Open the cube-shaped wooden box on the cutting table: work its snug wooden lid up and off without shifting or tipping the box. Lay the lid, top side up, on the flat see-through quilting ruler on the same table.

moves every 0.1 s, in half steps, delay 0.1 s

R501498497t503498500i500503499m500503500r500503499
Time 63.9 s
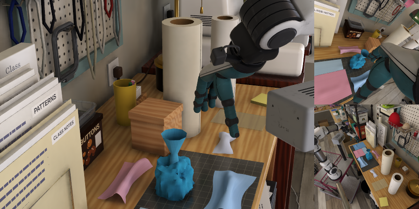C525 R529599446500600500455500589096t515488623i521606624m504606625r487607622e635536448

Rt501488495i501509496m500514496r498517493
Rt501484493i502509496m500514497
Ri501509496m500512497r498513494
Ri501508496m500507498
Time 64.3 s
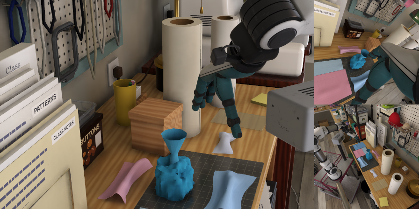C525 R529599446500600500455500589096t516474617i522613621m504621622r486623615e635536448

Ri501508496
Ri501508495
Rm500501500
hold
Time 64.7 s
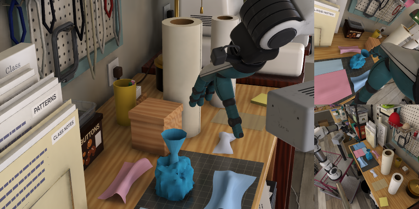C525 R529599446500600500455500590096t517474617i523623615m504625621r485625614e635536448

hold
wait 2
R501496496
hold
hold
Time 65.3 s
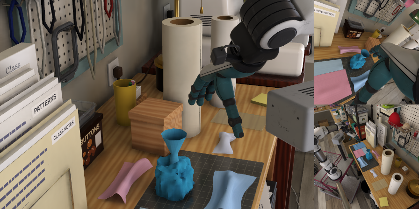C525 R529599446500600500455500589096t517474617i523624615m504625621r485625614e635536448

R500498500
R496500512500498500500
R489506529500496500500
R480512556500492500500
R475518577500486500500
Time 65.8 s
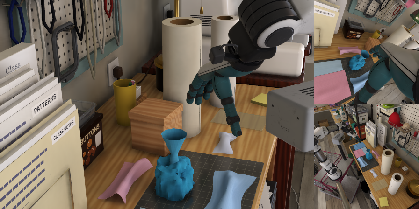C525 R527600450500600500454500589096t517473617i523624615m504625621r485625614e635536448

R470522594500482500500
R468524599501478502500
R466524600501476502500
R467524603501474502500
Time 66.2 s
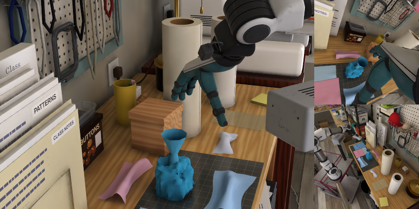C525 R521605469500600499442501581096t517473617i524624615m504625621r485625614e633536449

R467522602501474502500
R467522603501472502500
R466524604503472501500
R469522601503474501500
